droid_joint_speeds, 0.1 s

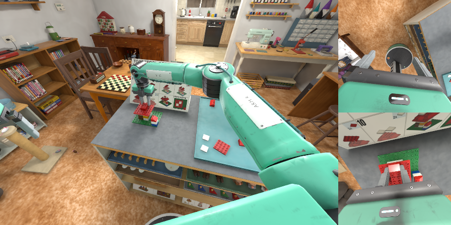R joints 95 5 -105 54 -78 81 75, 737 -6 93, 1 -1 -100, -45 -89 0, 31. L joints 113 77 -89 124 108 -106 73, 416 380 265, -1 0 -100, 39 -92 0, 110. Torso joints 624. Base. Camera 136 -16 560, 71 -16 -68, -22 -98 0

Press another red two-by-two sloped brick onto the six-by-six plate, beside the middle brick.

[0.01, 0.05, 0.00, 0.06, 0.00, -0.01, 0.01, 1.00, 0.00, 0.00, 0.00, 0.00, 0.00, 0.00, 0.00, 0.00, 0.000, 0.000, 0.000, 0.00]
